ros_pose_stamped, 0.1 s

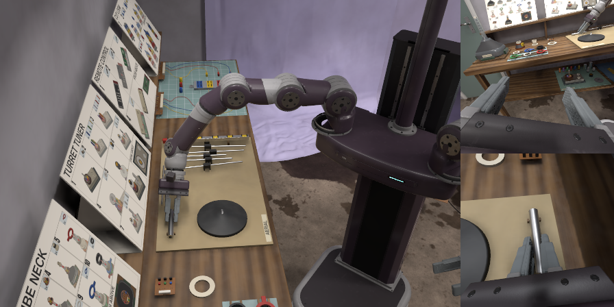R 527 -484 32, 55 33 -77, 67 -73 16, 17. L 314 293 114, 67 -71 -22, -73 -59 -35, 94. Base. Camera 1255 293 1075, -64 -48 -60, -60 80 1
right_pose: {position: {x: 0.5269, y: -0.4836, z: 0.0316}, orientation: {x: -0.866, y: -0.366, z: -0.337, w: 0.049}}
right_gripper: {position: 0.0168}
left_pose: {position: {x: 0.3138, y: 0.2930, z: 0.1136}, orientation: {x: 0.648, y: -0.434, z: 0.611, w: 0.137}}
left_gripper: {position: 0.0940}
base: {forward: 0.0000, left: 0.0000, turn_left: 0.000}

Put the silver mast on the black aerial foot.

right_pose: {position: {x: 0.5284, y: -0.4851, z: 0.0317}, orientation: {x: -0.866, y: -0.366, z: -0.338, w: 0.047}}
right_gripper: {position: 0.0000}
left_pose: {position: {x: 0.3143, y: 0.2928, z: 0.1135}, orientation: {x: 0.648, y: -0.435, z: 0.610, w: 0.136}}
base: {forward: 0.0001, left: 0.0000, turn_left: 0.000}
